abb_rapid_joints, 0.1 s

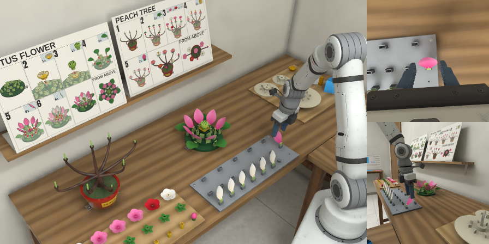R joints 47 28 119 9 26 -36, 401 -340 76, 13 -4 -99, -32 -95 0, 47. Torso joints 453. Camera 59 990 1188, 40 -67 -63, -86 -52 1
MoveAbsJ [46.7,28.2,119.0,8.9,26.1,-35.9], vmax, fine, tool0;
g_MoveTo 47.3;
Set_torso [453.3];

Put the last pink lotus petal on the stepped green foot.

MoveAbsJ [46.7,30.0,119.6,10.7,22.7,-37.2], vmax, fine, tool0;
